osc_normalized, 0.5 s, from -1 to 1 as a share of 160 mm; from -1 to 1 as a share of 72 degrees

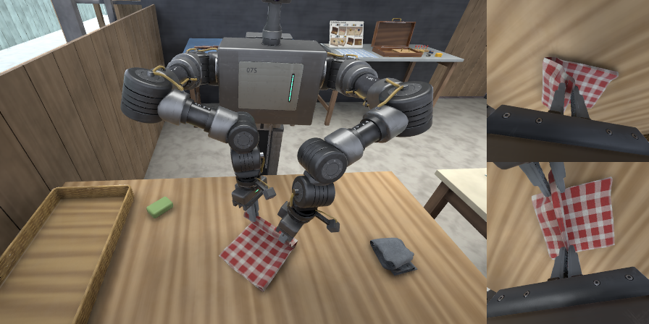R 476 -38 99, 12 16 -98, 81 -59 0, 4. L 543 51 98, -12 -16 -98, 81 -59 0, 12. Base. Camera 966 -69 683, -79 -1 -61, -4 100 3

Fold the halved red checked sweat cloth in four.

[0.316, -0.243, -0.330, 0.000, 0.000, 0.000, 0.98, 0.329, -0.234, -0.328, -0.001, 0.002, -0.003, 1.00, 0.000, 0.000, 0.000]
